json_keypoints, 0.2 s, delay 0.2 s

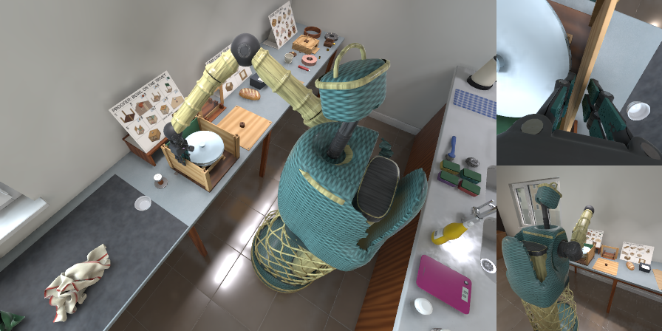R 729 117 201, 0 -1 -100, 3 100 -1, 24. Base. Camera 65 565 1237, 28 -48 -83, -85 -52 2
{"arm": {"points": [728.9, 118.2, 321.3, 728.0, 95.5, 201.4, 729.2, 139.5, 201.2]}, "base": [0.0, 0.0, 0.000]}

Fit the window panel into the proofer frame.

{"arm": {"points": [731.2, 112.7, 358.6, 730.3, 90.0, 238.7, 731.1, 134.0, 238.4]}}
